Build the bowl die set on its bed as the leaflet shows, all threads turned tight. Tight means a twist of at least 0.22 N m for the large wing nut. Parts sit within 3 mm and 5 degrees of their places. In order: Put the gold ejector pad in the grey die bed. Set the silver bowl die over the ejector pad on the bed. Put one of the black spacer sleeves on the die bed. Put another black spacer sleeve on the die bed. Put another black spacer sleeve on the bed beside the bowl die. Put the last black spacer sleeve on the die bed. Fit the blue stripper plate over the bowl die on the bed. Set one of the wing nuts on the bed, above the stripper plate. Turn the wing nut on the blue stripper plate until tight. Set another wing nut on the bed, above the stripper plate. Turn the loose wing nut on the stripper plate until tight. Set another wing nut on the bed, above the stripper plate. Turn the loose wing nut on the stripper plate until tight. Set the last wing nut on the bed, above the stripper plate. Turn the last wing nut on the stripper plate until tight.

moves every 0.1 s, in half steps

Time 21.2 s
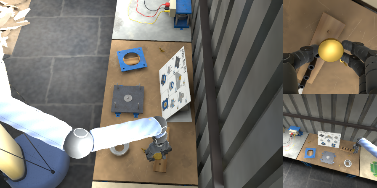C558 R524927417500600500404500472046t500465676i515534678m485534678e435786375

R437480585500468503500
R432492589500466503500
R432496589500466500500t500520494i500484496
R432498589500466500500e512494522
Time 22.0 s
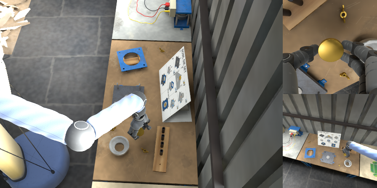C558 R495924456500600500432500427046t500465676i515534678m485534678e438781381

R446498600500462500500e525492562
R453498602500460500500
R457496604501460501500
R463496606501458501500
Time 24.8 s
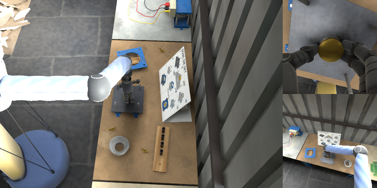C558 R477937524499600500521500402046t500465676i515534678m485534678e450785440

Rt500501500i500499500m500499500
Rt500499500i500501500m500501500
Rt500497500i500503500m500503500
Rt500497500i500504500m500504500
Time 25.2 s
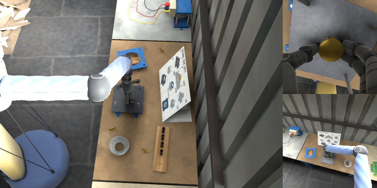C558 R477937524499600500521500402052t500463676i515537678m485537678e450785440

Rt500492500i500508500m500508500
Ri500506500
Rm500504500
hold
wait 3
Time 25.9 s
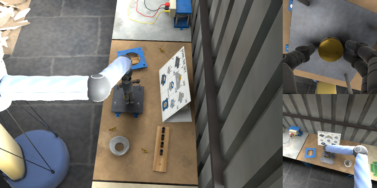C558 R477937524499600500521500402066t500455676i515543678m485543678e450785440

hold
R497496500
hold
R497498500
R497498500
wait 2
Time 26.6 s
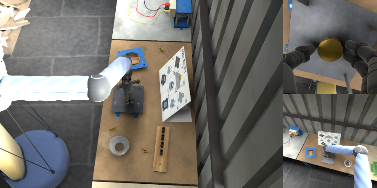C558 R477937524499600500521500402066t500455676i515543678m485543678e450785440

R497478500
R496456498500500497500
R492438483502502493500
R483436458503504489500t500496500i500504500m500504500
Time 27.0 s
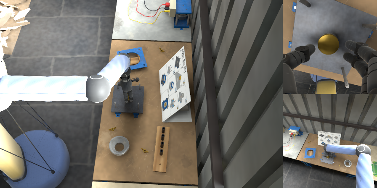C558 R476928521503600501520500402066t500455676i515543678m485543678e450780435

R477448423503506480500t500487500i500513500m500513500
R467466399504508472500t500480500i500520500m500520500e486470389
R465478387505510468500t500475500i500525500m500525500e481480383
R464482386505512468500t500479500i500522500m500522500
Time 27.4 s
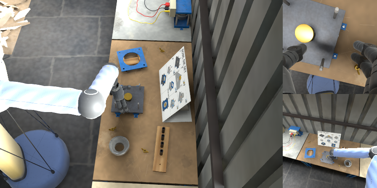C558 R471921499524597504514500401112t500432677i515566679m485566679e447773412

R462484384502512468500t500486500i500516499m500516499
R462486387502510468500t500491500
R464484386502510465500t500494500e466508397
R464486386501510466500
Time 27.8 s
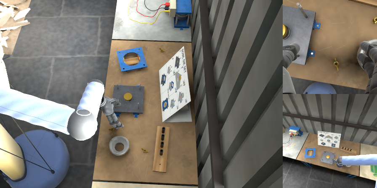C558 R464918474547588504506501400136t500419677i515578678m485577678e440773388

R462486384500510465500t500500499m500501500
R465486387499510467500
R470490404498510472500t500501500e454528411
R477496429498508477500e458522430
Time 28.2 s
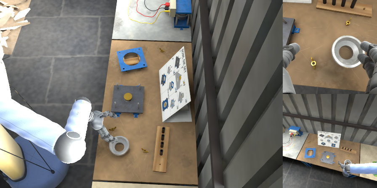C558 R458915452565576500500500400136t500420676i515578678m485578678e430777367

R480498441498506480500e454520428
R482500449499504482500e446520419
R486508461499504487500e455522438
R489512477500502492500e463522452
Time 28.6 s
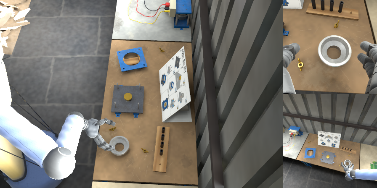C558 R455917442573568497496500400136t500420677i515578678m485578678e421783353

R492514488500500494500e471522461
R493518490500500494500e470532468
R496516490e477534472
R496516487502500496500e485534484
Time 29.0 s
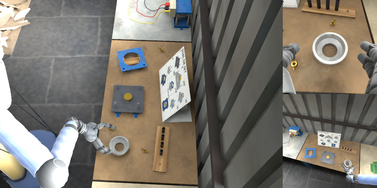C558 R454921438575566496495499400136t500420677i515578678m485578678e414791345

R497520491500500494500e498534504
R500528497e512534516
R501522504
R500506503
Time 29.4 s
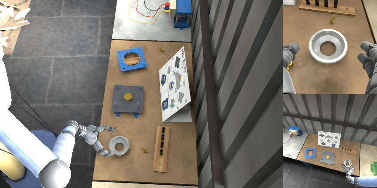C558 R454926437576565496495499400136t500420677i515578678m485578678e414797346

hold
hold
R511506503
R527518502e477524478
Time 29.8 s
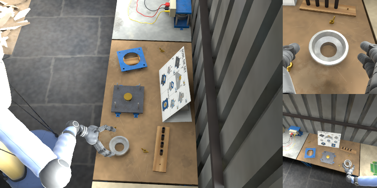C558 R457927438576564496495500400136t500420677i515578678m485578678e415797347

R535530500e472534477
R534538498
R527536499
R517532503
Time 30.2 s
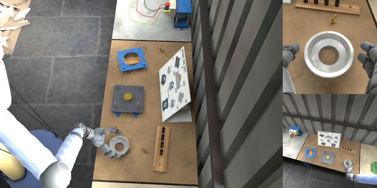C558 R463935437576564496495500400136t500420677i515578678m485578678e413803347

R504530502
R500524503
R497512500
hold
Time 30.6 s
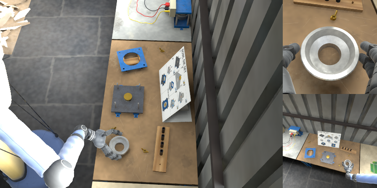C558 R464940438576565496495500400136t500420677i515578678m485578678e415806350

hold
Rt500504500i500495500m500495500
Rt500512500i500487500m500487500
Ri500487500m500487500
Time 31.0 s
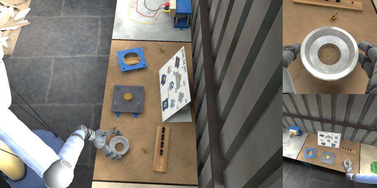C558 R464940438576565496495500400120t500428677i515570678m485570678e415806350

Rt500509500i500488500m500487500
Rt500496500i500498500m500499500
Rt500504502i500492501m500494501
Rt500516503i500486502m500488502
Rt500524502i500481502m500482502
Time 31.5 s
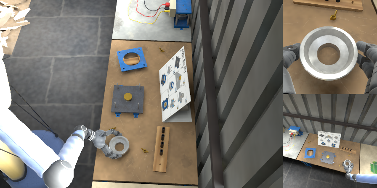C558 R464940437576565496495500400117t500427677i515567677m485566678e415806349

hold
Rt500526500i500477500m500480500
hold
hold
Rt500525500
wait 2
R496478504
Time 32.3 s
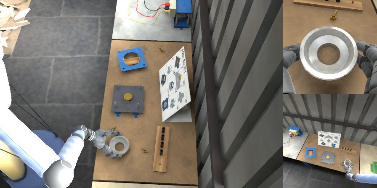C558 R464940438576565496495500400115t500429677i515566678m485564678e415806349

R497458508
R501438524500494500500
R502426545501488499500
R505432569501482499500
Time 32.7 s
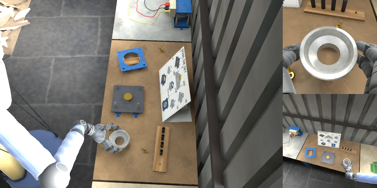C558 R465928444576564501501500400115t500429677i515566678m485564678e412802345

R509446591500476500500
R510456601500472500500
R511460599500472500500e529482531
R511460599500474500500
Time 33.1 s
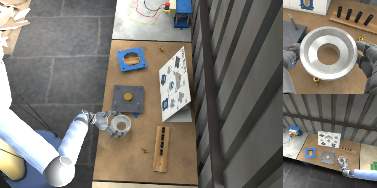C558 R468920466575565516521500402115t500428677i515566678m485564678e418799351

R511458599501474499500
R511458599501472499500
R510458598500472500500
R511456602500472500500e533474543
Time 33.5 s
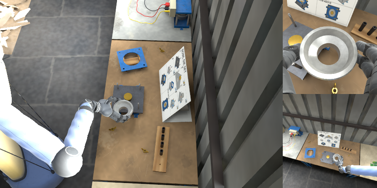C558 R471912487570564530540499408115t500428677i515566678m485564678e424796359

R511460599501474501500e533472543
R511460602501472501500e530476546
R510468601500472500500e530482546
R511490599501472499500e531494556
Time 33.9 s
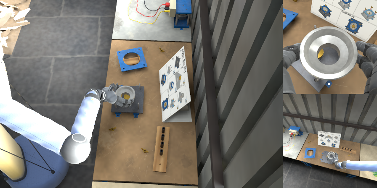C558 R474906509562565544558500418115t500428677i515566678m485564678e432791371

R509520591500476500500
R507550565500482500500
R502568537500490500500
R498560513501494499500
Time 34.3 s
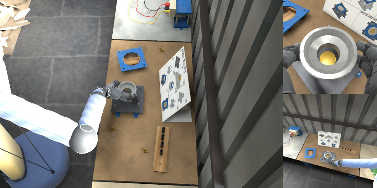C558 R475916522557565550566500425115t500428677i515566678m485564678e438796383

R496540501
R496518496
hold
hold
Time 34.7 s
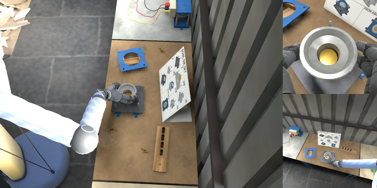C558 R475922522557564552567500426115t500428677i515566678m485564678e438800385

hold
R499502501
R501506501
R500506503
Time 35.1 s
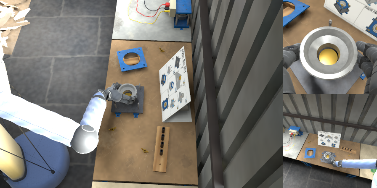C558 R476923522557564551567500426115t500428677i515566678m485564678e438801385

R499504501
R496506501
R497512500
R497524500e502518514
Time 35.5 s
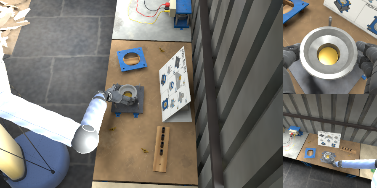C558 R476927522557564551567500426115t500428677i515566678m485564678e438803386

R496532501e504518516
R496526501
R496512498
R496500498
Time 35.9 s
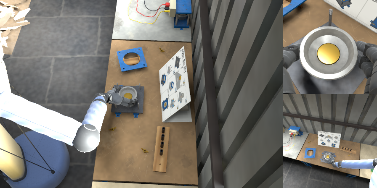C558 R476932522557564552567500426114t500428677i515566678m485564678e439806389

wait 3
R497500503t500513501i500489500m500491500
Rt500499500i500500501m500500501
Rt500498500i500501500m500501500
R497498500t500497500i500502500m500502500
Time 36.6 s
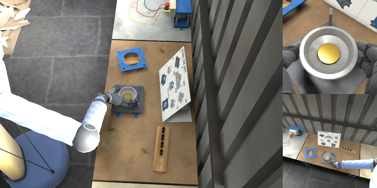C558 R476932522557564552567500426119t500426677i515568678m485566678e439806389

Rt500497500i500503500m500503500
Rt500494500i500508500m500509500
Ri500508500m500510500
Rt500498500
hold
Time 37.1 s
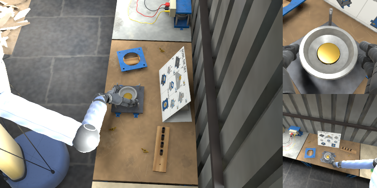C558 R476932522557564552567500426133t500420677i515576678m485575679e439806389

hold
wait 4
R499478501
R500456500
R503434492499502501500
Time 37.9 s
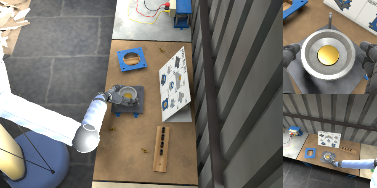C558 R476928522557564552567500426133t500421677i515577678m485576679e438803387

R506428480497502503500t500506500i500496500m500497500
R519430462496504507500t500514500i500488500m500489500e489440456
R533444439493504510500i500488500e483440453
R543466421490506512500i500488500m500489500e479450448
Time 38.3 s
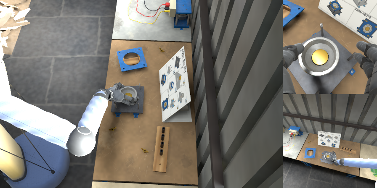C558 R480915514555568548565500424113t500432677i515567678m485568679e436792378

R552486407487508515500t500504500i500488500m500489500e477462453
R555498401487508515500t500503500i500488500m500489500e480464461
R552502401487508515500t500505500i500488500m500489500e481470466
R552502401485508517500t500508500i500488500m500489500
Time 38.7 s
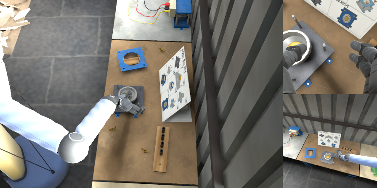C558 R491914495551576540562501421098t500436677i515555678m485557678e431784368

R552502401485508517500t500509500i500488500m500489500
R555500401487508515500t500509500i500488500m500488500
R555502401487510515500t500509500i500488500m500488500
R554500402488510517500t500511500i500488500m500488500
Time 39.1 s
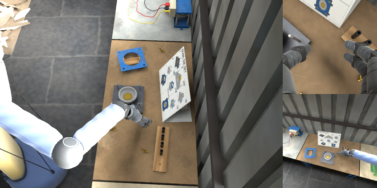C558 R504916471542586529556500417071t500448677i515539678m485542679e427781362

R554502400488508517500t500512500i500488500m500487500e501482501
R554502400488508517500t500512500i500495500m500488500
R555500401488508517500t500512500i500495500m500494500
R552504398488508517500t500512500i500496500m500495500
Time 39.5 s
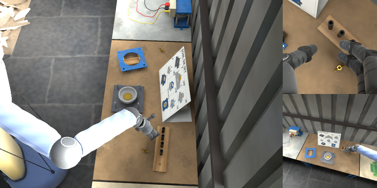C558 R514917452534592521552501415047t500460677i515530678m485529679e427777362

R551504402488508517500t500502499i500498499m500497499
R548510411488508514500t500507498i500492498m500491498e522502535
R542518425491508511500t500502500i500500501m500499500
R524524455493504507500t500509499i500495500m500495499
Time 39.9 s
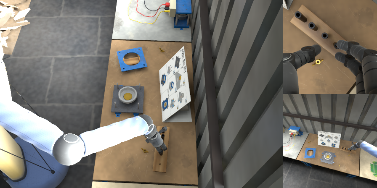C558 R525920431524596513547501412033t500469676i515524677m485523677e429777366

R508528479t500501501i500502501m500503501
R499518499t500502500i500498500m500500499
Rt500499501i500503501m500504501
Ri500502500
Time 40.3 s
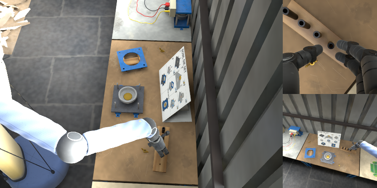C558 R528925427521597511546500411029t500473676i515524678m485524677e431780368

R497496500
R499500501m500501500
R500516503
R501532504
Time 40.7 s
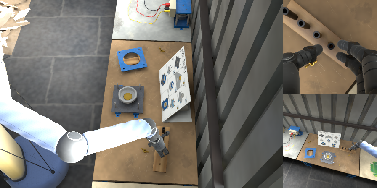C558 R528925427522597511546500411031t500472677i515526678m485526678e431780369

R500538503
R500536503
R499532501
R497528503
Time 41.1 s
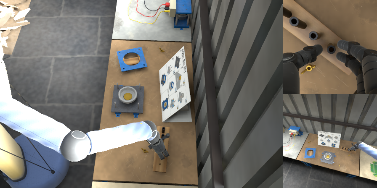C558 R529935427521597511546500411032t500472677i515526678m485526678e433785372

R496514501
hold
hold
Rt500504500i500496500m500496500
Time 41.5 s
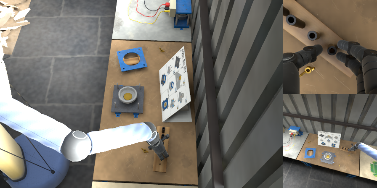C558 R528937427522597511546500411032t500472677i515526678m485526678e433787372

Rt500505500i500495500m500495500
Rt500505500m500495500
Rt500505500i500495500m500495500
Rt500505500i500495500m500495500
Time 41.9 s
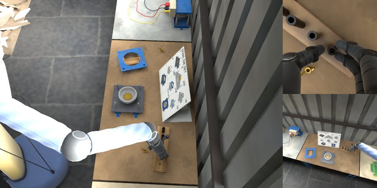C558 R528937427522597511546500411021t500478677i515521678m485521678e433787372

Rt500505500i500495500m500495500
Rt500505500i500495500m500495500
Rt500505500i500495500m500495500
Rt500505500i500499500m500495500
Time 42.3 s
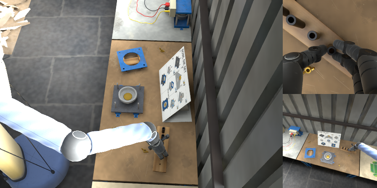C558 R528937427522597511546500411011t500483677i515516678m485516678e433787372

Rt500499500m500494500
Rt500504498i500496498m500497498
Rt500507497i500493498m500496498
Rt500509497
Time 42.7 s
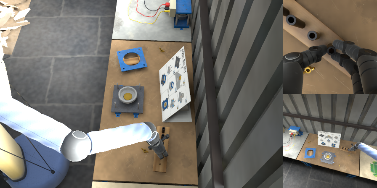C558 R528937427522597511546500411008t500484677i515515678m485513678e433787372

Rm500496498
Rt500507497
Ri500494498
hold
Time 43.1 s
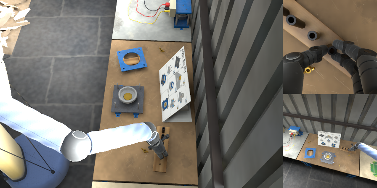C558 R528937427522597511546500411007t500485676i515515678m485514678e433787372

hold
hold
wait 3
R499476501
R497454503
